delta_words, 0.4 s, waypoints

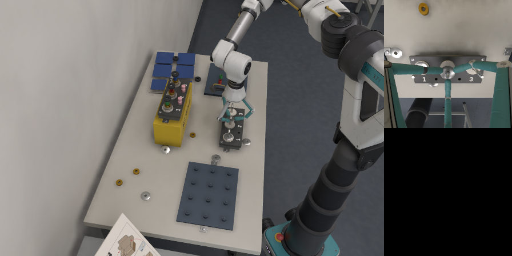R 172 1021 965, 0 100 0, 64 0 77, 26, tips 0 -19 166, 18 10 167, -17 10 167. Base. Camera 1063, 1 74 67, 100 -2 0

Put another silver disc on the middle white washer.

R down 26 close 15t500504498i493496497m506497498
